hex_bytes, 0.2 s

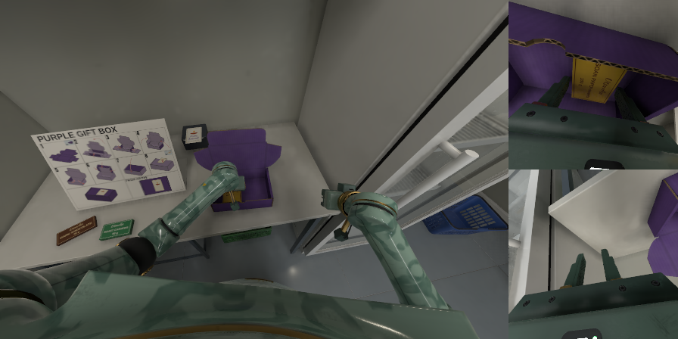R 250 483 282, 5 75 66, -100 -1 9, 30. L -94 605 375, -3 93 37, -100 0 -9, 84. Base. Head 5 52. Camera 1493, 0 78 62, 100 0 0

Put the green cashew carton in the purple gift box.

800800800800800800B997A680F69C8008008003C9800800800800800
